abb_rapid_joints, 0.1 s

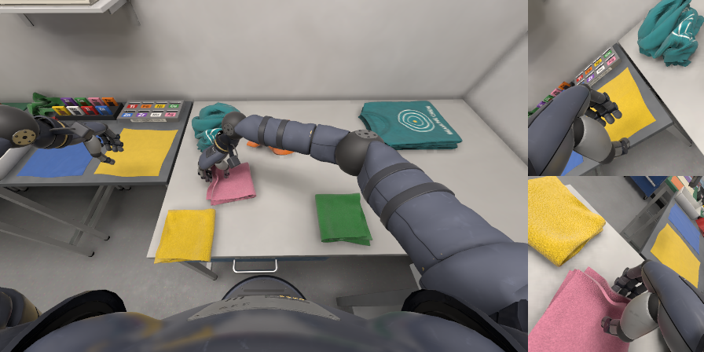R joints 71 -1 -90 64 94 -56 -41, 493 159 872, 1 -9 -100, -17 98 -9, 37, tips 15 21 124, 21 72 125, 4 72 125, -12 73 122, -28 75 109. L joints 63 90 -68 114 69 -52 32, 485 430 1002, 0 0 -100, -100 0 0, 31, tips 15 -24 124, 21 -70 125, 4 -70 125, -12 -71 121, -28 -73 109. Torso joints 728. Base. Head 0 56. Camera 121 0 1428, 56 0 -83, 0 -100 0
T_ROB_R: MoveAbsJ [71.5,-1.3,-90.3,64.0,93.6,-56.2,-40.6], vmax, fine, tool0;
T_ROB_R: g_MoveTo 36.8;
T_ROB_R: Set_thumb [14.8,20.5,124.3];
T_ROB_R: Set_index [20.6,72.3,124.8];
T_ROB_R: Set_middle [4.0,72.3,124.9];
T_ROB_R: Set_ring [-12.4,72.8,121.6];
T_ROB_R: Set_little [-28.0,75.5,109.3];
T_ROB_L: MoveAbsJ [62.8,89.8,-68.4,114.1,69.2,-51.9,31.8], vmax, fine, tool0;
T_ROB_L: g_MoveTo 30.9;
T_ROB_L: Set_thumb [15.1,-24.2,124.2];
T_ROB_L: Set_index [20.6,-70.5,125.1];
T_ROB_L: Set_middle [3.9,-69.8,125.1];
T_ROB_L: Set_ring [-12.3,-70.6,121.4];
T_ROB_L: Set_little [-28.0,-73.1,109.1];
Set_torso [728.2];
Set_base [0.0,0.0,0.0];
Set_head [-0.1,55.9];

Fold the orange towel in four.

T_ROB_R: MoveAbsJ [72.1,-0.6,-89.7,65.6,93.4,-55.8,-38.7], vmax, fine, tool0;
T_ROB_R: g_MoveTo 37.2;
T_ROB_R: Set_thumb [14.9,20.0,124.1];
T_ROB_R: Set_index [20.7,72.4,124.8];
T_ROB_R: Set_middle [4.1,72.3,124.9];
T_ROB_R: Set_ring [-12.4,72.0,121.6];
T_ROB_R: Set_little [-27.9,75.5,109.3];
T_ROB_L: MoveAbsJ [62.8,89.8,-68.5,114.2,69.2,-51.9,31.8], vmax, fine, tool0;
T_ROB_L: g_MoveTo 30.7;
T_ROB_L: Set_thumb [15.2,-23.9,124.2];
T_ROB_L: Set_middle [3.9,-69.6,125.1];
T_ROB_L: Set_ring [-12.4,-71.2,121.5];
T_ROB_L: Set_little [-27.9,-73.4,109.1];
